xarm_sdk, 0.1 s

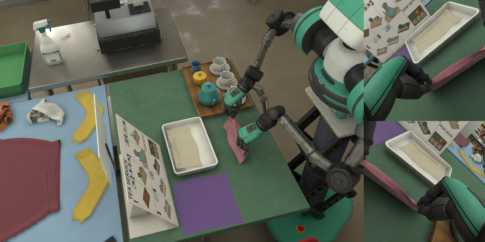R 363 -206 89, -1 5 -100, 99 10 0, 0, tips 14 39 125, 22 51 126, 4 54 126, -12 47 122, -28 49 109. L 368 -26 91, -1 -4 -100, -100 9 0, 0, tips 16 -42 125, 24 -53 126, 4 -53 126, -12 -47 122, -27 -49 109. Base. Camera 759 861 1282, -10 -67 -73, -97 22 -7
right.set_servo_cartesian([363.1, -205.5, 89.3, -179.8, -2.9, 95.7])
right.set_gripper_position(0)
right.move_thumb(14.0, 39.4, 125.2)
right.move_index(22.3, 51.4, 126.0)
right.move_middle(4.0, 53.6, 125.6)
right.move_ring(-12.5, 47.1, 121.9)
right.move_little(-28.1, 48.8, 109.0)
left.set_servo_cartesian([368.1, -25.9, 91.1, 179.9, -2.3, -95.0])
left.set_gripper_position(0)
left.move_thumb(16.0, -41.6, 124.9)
left.move_index(24.0, -53.0, 126.4)
left.move_middle(4.0, -52.7, 125.6)
left.move_ring(-12.4, -47.1, 121.8)
left.move_little(-27.2, -48.9, 109.2)
base.move(0.0, 0.0, 0.0)

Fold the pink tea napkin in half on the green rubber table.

right.set_servo_cartesian([373.2, -206.6, 101.0, -179.8, -2.9, 95.7])
right.move_thumb(16.8, 61.3, 116.6)
right.move_index(19.5, 37.9, 120.3)
right.move_middle(4.2, 47.7, 122.9)
right.move_ring(-12.4, 47.6, 121.9)
right.move_little(-28.0, 48.8, 109.0)
left.set_servo_cartesian([376.2, -27.0, 102.8, 179.9, -2.2, -95.1])
left.move_thumb(16.7, -61.1, 116.9)
left.move_index(20.1, -38.4, 120.4)
left.move_middle(4.7, -45.9, 121.7)
left.move_ring(-12.4, -47.0, 121.7)
left.move_little(-27.1, -48.8, 109.2)
